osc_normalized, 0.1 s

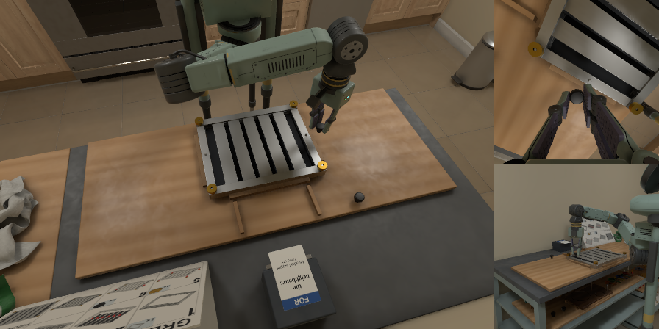R 574 150 979, 1 1 -100, -87 -50 -1, 22. Base. Camera 1026 -164 1556, -54 12 -84, 24 97 -1

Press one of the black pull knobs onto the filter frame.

[-0.022, -0.049, -0.021, 0.000, 0.000, 0.000, 0.76, 0.000, 0.000, 0.000]
